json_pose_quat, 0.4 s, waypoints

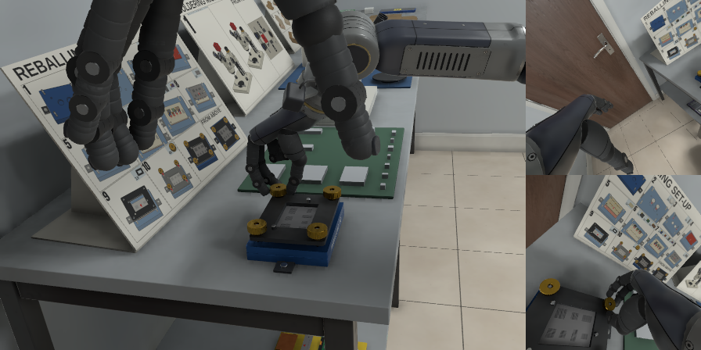R 485 -159 49, 0 0 -100, 97 -26 0, 16, tips 10 29 122, 26 65 125, 4 55 123, -10 40 59, -22 40 54. L 362 289 302, 0 0 -100, -100 0 0, 96, tips 15 12 123, 21 -106 124, 4 -106 125, -13 -107 122, -28 -104 102. Base. Camera 272 521 390, 30 -86 -41, -95 -29 -9
{"right": {"position": [0.485, -0.159, 0.049], "rotation": [0.002, 0.794, 0.608, 0.000], "gripper": 0.016, "thumb": [0.010, 0.029, 0.122], "index": [0.026, 0.065, 0.125], "middle": [0.004, 0.055, 0.123], "ring": [-0.010, 0.040, 0.059], "little": [-0.022, 0.040, 0.054]}, "left": {"position": [0.362, 0.289, 0.302], "rotation": [0.000, 0.707, -0.707, -0.002], "gripper": 0.096, "thumb": [0.015, 0.012, 0.123], "index": [0.021, -0.106, 0.124], "middle": [0.004, -0.106, 0.125], "ring": [-0.013, -0.107, 0.122], "little": [-0.028, -0.104, 0.102]}, "base": [0.000, 0.000, 0.000]}

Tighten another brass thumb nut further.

{"right": {"position": [0.485, -0.157, 0.049], "rotation": [0.001, 0.793, 0.610, 0.000], "gripper": 0.032, "thumb": [0.015, 0.024, 0.124], "index": [0.025, 0.069, 0.125], "middle": [0.006, 0.070, 0.125], "ring": [-0.010, 0.040, 0.063], "little": [-0.021, 0.039, 0.057]}, "left": {"position": [0.362, 0.290, 0.302]}}
